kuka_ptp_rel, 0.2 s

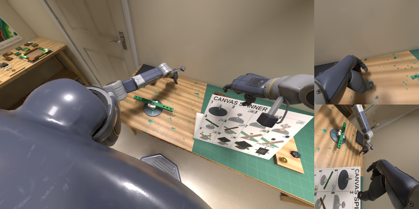R joints 40 78 -61 110 71 -81 -16, 480 -81 334, 38 -12 -91, 31 95 0, 47, tips 15 5 124, 14 89 125, 6 44 74, -10 40 66, -21 39 59. L joints 43 56 -77 63 37 -43 59, 680 250 83, 20 -34 -92, -90 -43 -4, 22, tips 15 -21 124, 15 -72 125, 7 -43 74, -10 -40 66, -21 -39 60. Torso joints 629. Base. Head 34 57. Camera 91 36 676, 44 30 -84, 56 -83 0

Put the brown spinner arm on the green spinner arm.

R: PTP_REL {A1 -0.19, A2 0.02, A3 -0.09, A4 -0.27, A5 -0.07, A6 0.07, A7 -0.07}
R: GRIP(46.8)
L: PTP_REL {A1 -0.15, A2 0.01, A3 0.03, A4 -0.36, A5 0.18, A6 0.18, A7 -0.17}
SET_base({forward -12.9, left -12.9, turn_left -3.45})
